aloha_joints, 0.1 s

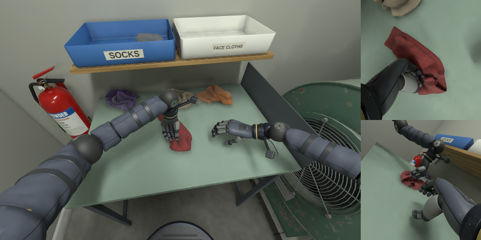R joints 43 62 -68 96 -39 35 92, 497 -178 853, 16 47 -87, 28 82 50, 56, tips 15 11 124, 21 82 125, 4 82 125, -12 83 122, -27 85 109. L joints 56 13 -63 76 54 -98 72, 515 16 828, -58 -20 -79, -75 -25 61, 0, tips 13 -42 123, 20 -54 125, 5 -55 125, -13 -48 122, -27 -50 110. Torso joints 691. Base. Head 0 49. Camera 128 0 1400, 66 0 -75, 0 -100 0
[0.982, 0.221, -1.102, 1.333, 0.944, -1.703, 1.256, 0.00, 0.013, -0.042, 0.123, 0.020, -0.054, 0.125, 0.005, -0.055, 0.125, -0.013, -0.048, 0.122, -0.027, -0.050, 0.110, 0.753, 1.075, -1.182, 1.669, -0.677, 0.619, 1.605, 0.58, 0.015, 0.011, 0.124, 0.021, 0.082, 0.125, 0.004, 0.082, 0.125, -0.012, 0.083, 0.122, -0.027, 0.085, 0.109, 0.691, 0.000, 0.000, 0.000, 0.000, 0.849]

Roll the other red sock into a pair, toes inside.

[0.978, 0.256, -1.150, 1.457, 0.820, -1.681, 1.335, 0.00, 0.017, -0.053, 0.116, 0.020, -0.050, 0.122, 0.004, -0.057, 0.123, -0.013, -0.057, 0.123, -0.030, -0.061, 0.111, 0.753, 1.075, -1.183, 1.670, -0.678, 0.619, 1.606, 0.58, 0.015, 0.012, 0.124, 0.021, 0.082, 0.125, 0.004, 0.083, 0.125, -0.012, 0.083, 0.122, -0.027, 0.085, 0.109, 0.691, 0.000, 0.000, 0.000, 0.002, 0.846]
